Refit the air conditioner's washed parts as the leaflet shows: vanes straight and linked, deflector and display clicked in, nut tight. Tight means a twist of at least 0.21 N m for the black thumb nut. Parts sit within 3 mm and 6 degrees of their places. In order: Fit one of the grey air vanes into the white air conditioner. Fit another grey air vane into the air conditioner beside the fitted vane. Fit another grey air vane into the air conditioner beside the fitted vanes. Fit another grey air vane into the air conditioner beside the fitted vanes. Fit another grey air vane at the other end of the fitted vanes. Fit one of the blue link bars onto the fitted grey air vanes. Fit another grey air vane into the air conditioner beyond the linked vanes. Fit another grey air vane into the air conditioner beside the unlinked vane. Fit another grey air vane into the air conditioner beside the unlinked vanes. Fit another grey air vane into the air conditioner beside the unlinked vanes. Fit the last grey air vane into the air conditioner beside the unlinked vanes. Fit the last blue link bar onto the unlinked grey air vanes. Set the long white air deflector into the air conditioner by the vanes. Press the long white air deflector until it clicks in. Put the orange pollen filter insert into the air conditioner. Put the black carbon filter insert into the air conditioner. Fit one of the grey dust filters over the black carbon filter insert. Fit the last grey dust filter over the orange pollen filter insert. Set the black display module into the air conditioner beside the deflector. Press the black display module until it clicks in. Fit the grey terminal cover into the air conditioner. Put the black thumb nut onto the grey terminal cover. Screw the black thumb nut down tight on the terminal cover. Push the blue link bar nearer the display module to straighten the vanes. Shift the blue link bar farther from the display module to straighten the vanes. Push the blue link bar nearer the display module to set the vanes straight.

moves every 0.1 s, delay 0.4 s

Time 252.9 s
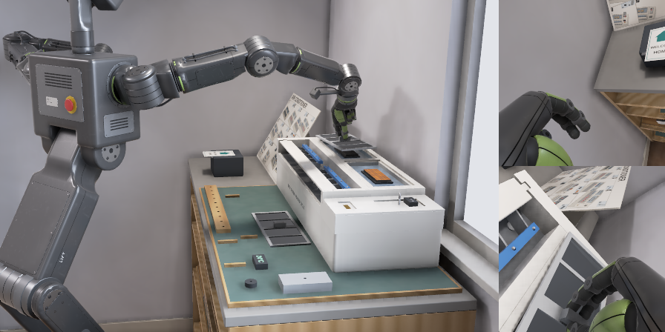C515 R575606730520598504486499599006t515535624i525555626m506557625r490543556l478542551e506540673 L393599804500600501439501421047t515484625i524422626m506422626r490460566l479461559e300545791

R476490471
R476494472
R476496472
R476496472
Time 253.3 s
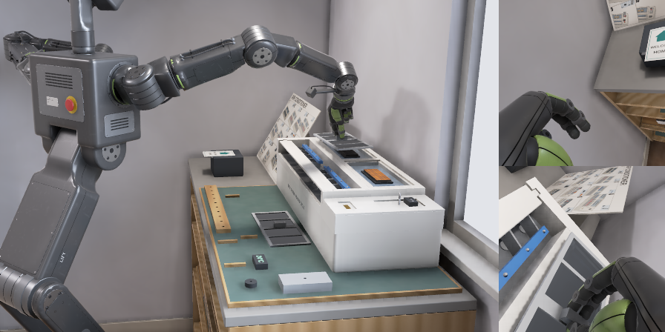C515 R570604723521598504486499599006t515535624i524556626m506557625r490543556l478542551e505533666 L393599804500600501439501421047t515484625i524422626m506422626r490460566l479461559e300545791

R476495472
R475495472
R475496471
R476496472500501501500
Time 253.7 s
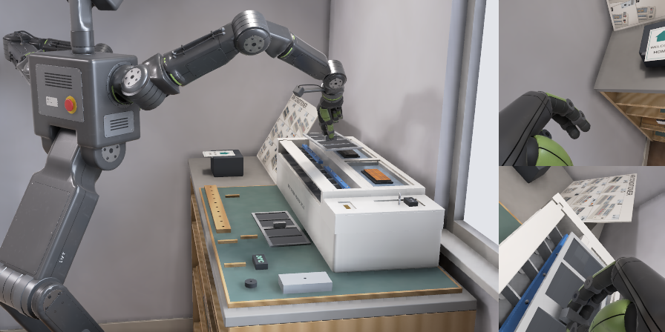C515 R560602711521598504486499599006t515535624i524556626m506557625r490543556l478542551e500523650 L393599804500600501439501421047t515484625i524422626m506422626r490460566l479461559e301545791

R479496476
R484496481
R490497489499500500500
hold
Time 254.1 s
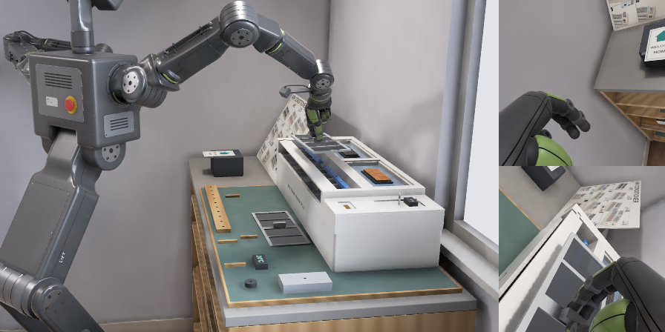C515 R550600699521598505486498599006t515535624i524556626m506557625r490543556l478542551e494518636 L393599804500600501439501421047t515484625i524422626m506422626r490460566l479461559e301545792

hold
hold
hold
Re501505493
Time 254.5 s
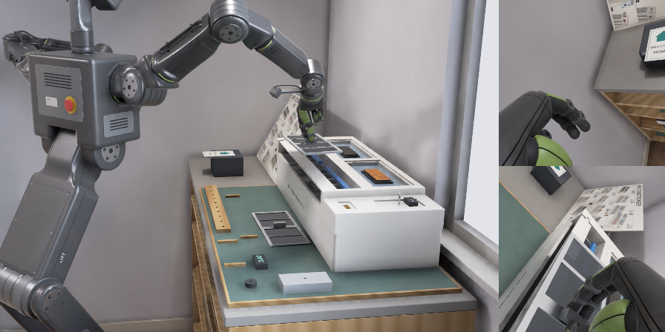C515 R544599692521598504486499599006t515535624i524556626m506557625r490543556l478542551e488515629 L393599804500600501439501421047t515484625i524422626m506422626r490460566l479461559e301545792

Re502513486
R499499499i496485494m500490496e502517483
R499499499e502519483
Re502519484
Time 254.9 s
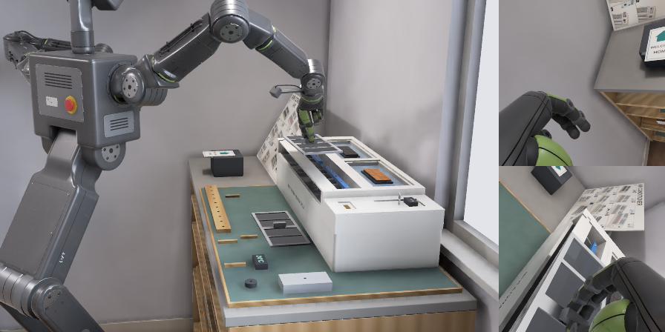C515 R544600692520598504486499599006t515535624i524556626m506557625r490543556l478542551e488515629 L393599804500600501439501421047t515484625i524422626m506422626r490460566l479461559e301545792

Re502521484
Re502522485
Re502524486
Re503525488
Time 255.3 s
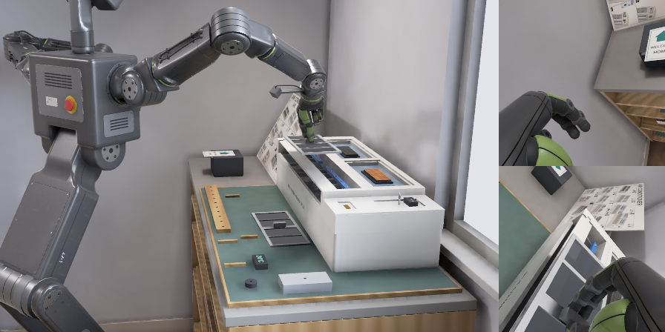C515 R544600692520598504486499599006t516535624i523556626m507556625r490543556l478542551e489521622 L393599804500600501439501421047t515484625i524422626m506422626r490460566l479461559e301545792

Re503526489
R499499499e502526490
Re502526492
Re502522495
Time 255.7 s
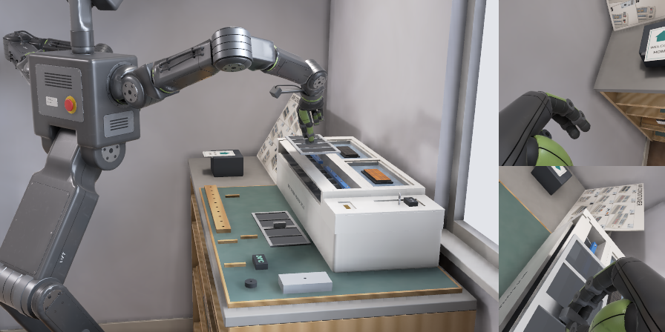C515 R544599692520598504486499599006t516535625i523556626m507556625r490543556l478542551e490531616 L393599804500600501439501421047t515484625i524422626m506422626r490460566l479461559e301545792

Re502521496
R498499500e502520497
Re501515498
Re501512499
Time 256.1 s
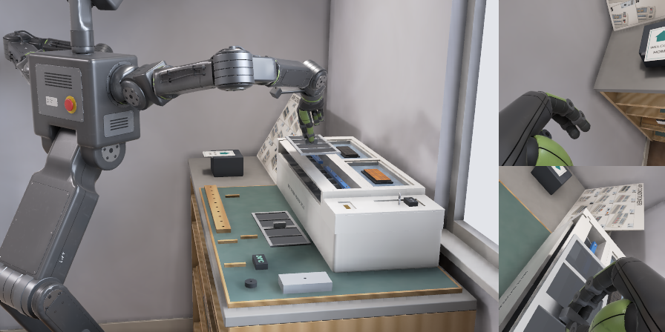C515 R544599692520598504486499599006t516535625i523556626m507556625r490543556l478542551e491543611 L393599804500600501439501421047t515484625i524422626m506422626r490460566l479461559e301545792

Re501511499
hold
hold
hold
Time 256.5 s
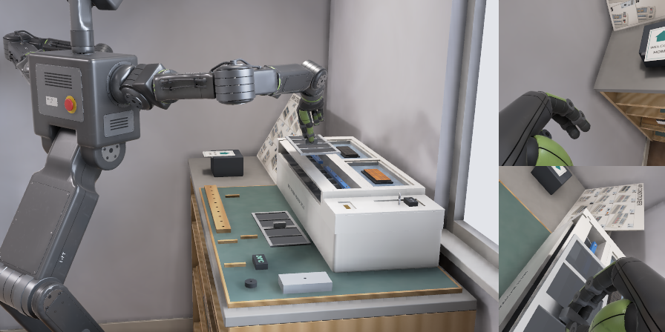C515 R544599692521598504486499599006t516535625i523556626m507556625r490543556l478542551e492550610 L393599804500600501439501421047t515484625i524422626m506422626r490460566l479461559e301545792

Rt503523491i498486494
hold
hold
R502494504
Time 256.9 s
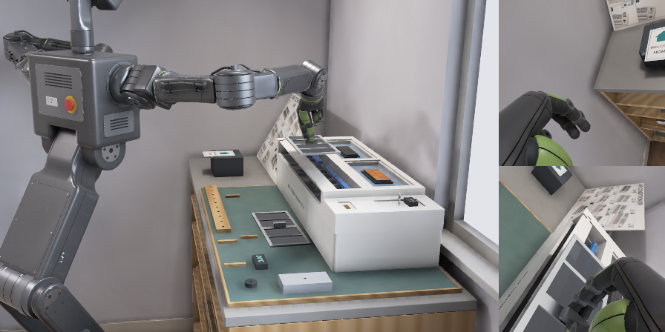C515 R544599692521598504486499599006t516535625i523556626m507556625r490543556l478542551e492553610 L393599804500600501439501421047t515484625i524422626m506422626r490460566l479461559e301545792

R507488510
R517488521
R527492532
R532499539e528529551
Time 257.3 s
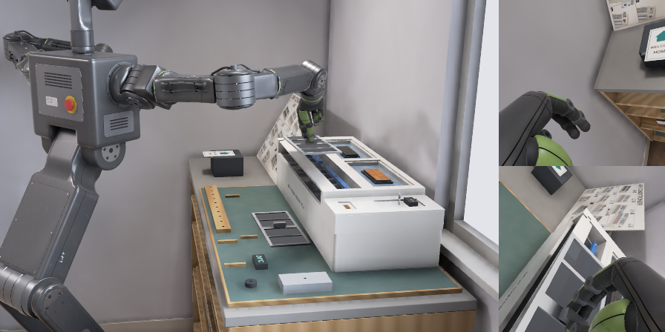C515 R544599692521598504486499599006t516534625i524555626m507556626r490543556l478542551e492553610 L393599804500600501439501421047t515484625i524422626m506422626r490460566l479461559e301545792

R533504540e524523556
R532507539e518517556
R530511537e514510557
R530513536
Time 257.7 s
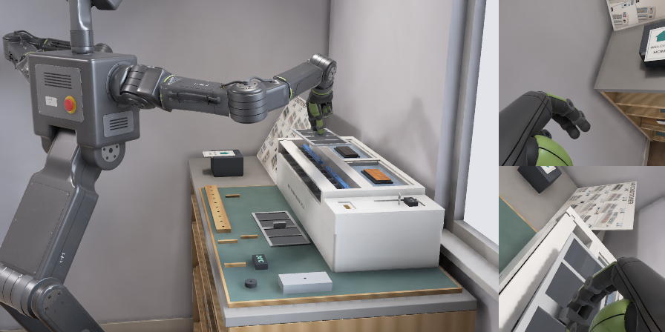C515 R553596703520598504486499599006t516534625i524555626m508556626r490543556l478542551e500563621 L393599804500600501439501421047t515484625i524422626m506422626r490460566l479461559e301545792

R529518534
R521519526
R512518515
R506511506
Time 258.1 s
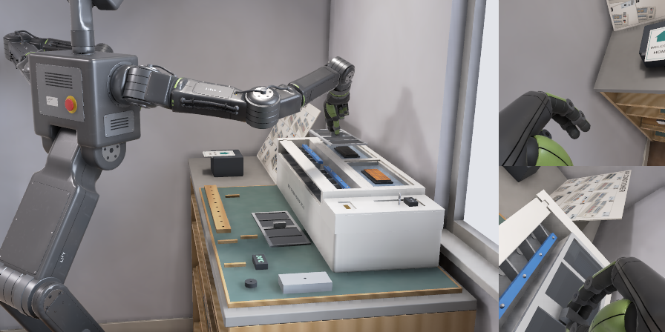C515 R568600720519598504486499599006t516534625i524555626m508556626r490543556l478542551e508570646 L394599804500600501439501421047t515484625i524422626m506422626r490460566l479461559e301545792

hold
hold
hold
hold
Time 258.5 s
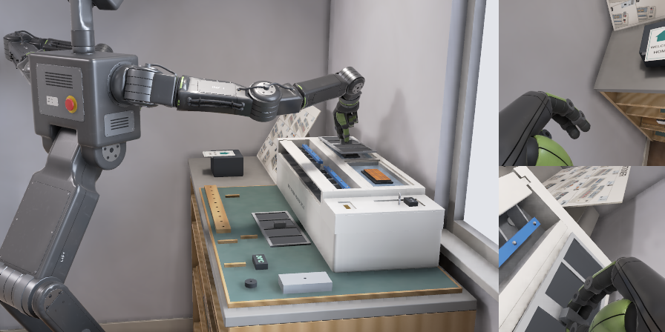C515 R575608730519598504486499599006t516534625i524555626m508556626r490543556l478542551e509569666 L394600805500600501439501421047t515484625i524422626m506422626r490460566l479461559e301545792

R499499500
R499498500501500500500
R499496499502500500500
R499496499503500501500
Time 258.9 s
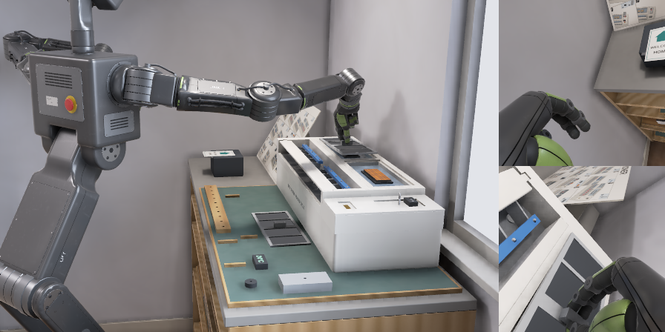C515 R576609730520598504486499599006t516534625i524555626m508556626r490543556l478542551e509569668 L393599804500600501439501421047t515484625i524422626m506422626r490460566l479461559e300545791

R499498499503500501500
R499500500
R499500499501501500500
R499498500
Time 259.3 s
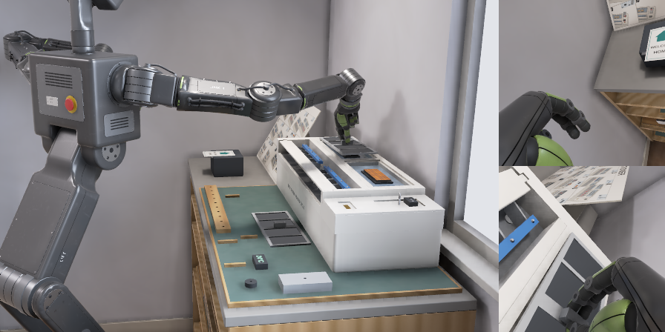C515 R576609730520598506486497599006t516534625i524555626m508556626r490543556l478542551e509569667 L393599804500600501439501421047t515484625i524422626m506422626r490460566l479461559e301545792

hold
hold
hold
hold
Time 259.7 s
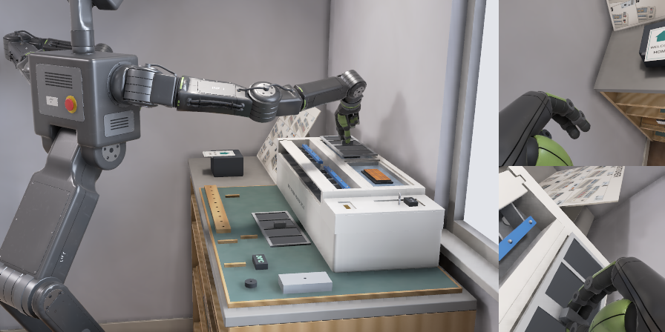C515 R576609731519598508486494599006t516534625i524555626m508556626r490543556l478542551e509570667 L393599804500600501439501421047t515484625i524422626m506422626r490460566l479461559e301545792

R497499499
hold
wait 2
R499498500500499499500
R499499500499499498500
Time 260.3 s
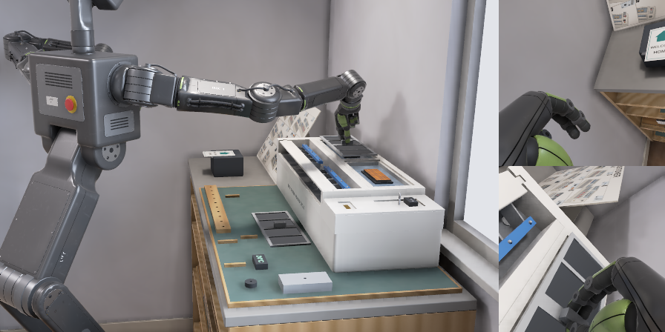C515 R576609730519598508487494599006t516534625i524555626m508556626r490543556l478542551e509570667 L393599804500600501439501421047t515484625i524422626m506422626r490460566l479461559e301545792

R498499500499500497500
R498500499499500497500t504523492m498490495
R499501498
R499502499500500499500
R497501501
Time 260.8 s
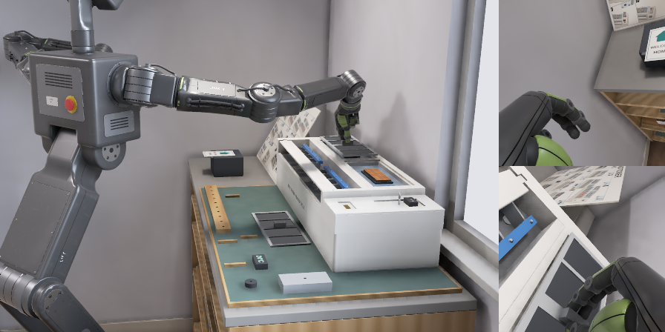C515 R576609731520598508486495599006t516534625i524555626m508556626r490543556l478542551e509570667 L393599804500600501439501421047t515484625i524422626m506422626r490460566l479461559e301545792

R496500502
R497500501501500501500
R498501500501500503500
R499501499501500503500
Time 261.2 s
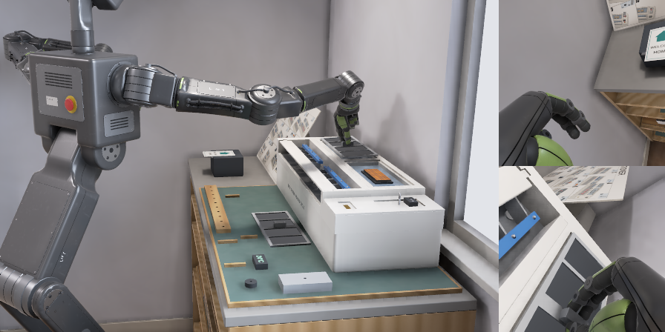C515 R576610730523597507486496599007t516534625i524555626m506556626r490543556l478542551e509571665 L393599804500600501439501421047t515484625i524422626m506422626r490460566l479461559e301545792

R499500499501500502500
R499499499500500501500
hold
hold
